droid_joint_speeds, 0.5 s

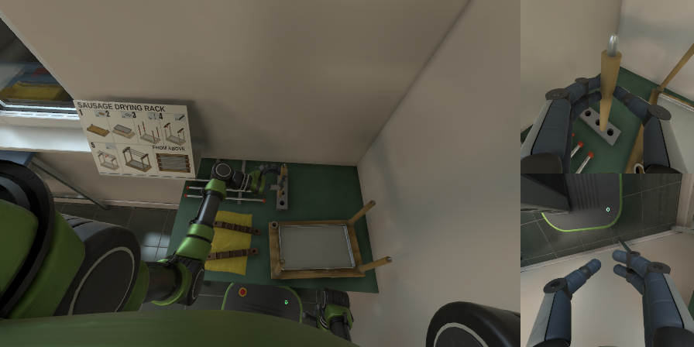R joints 0 -30 78 0 -84 0, 105 -220 750, 7 0 -100, 100 0 7, 16, tips 0 -18 145, 12 16 146, -12 16 146. L joints 0 -1 87 74 -88 10, 545 23 1064, 64 -68 -36, -73 -68 -2, 13, tips 0 16 144, 12 -15 146, -12 -14 146. Torso joints 836. Base. Camera 97 14 1825, 49 10 -86, 20 -98 0

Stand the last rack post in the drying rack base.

[0.00, 0.00, 0.00, 0.00, 0.00, 0.00, 0.87, 0.000, 0.000, 0.000, 0.000, 0.000, 0.000, 0.000, 0.000, 0.000, 0.02, -0.47, 0.46, -0.03, -0.14, -0.04, 1.00, 0.000, 0.000, 0.000, 0.000, 0.000, 0.000, 0.000, 0.000, 0.000, 0.000, 0.000, 0.000, 0.000]
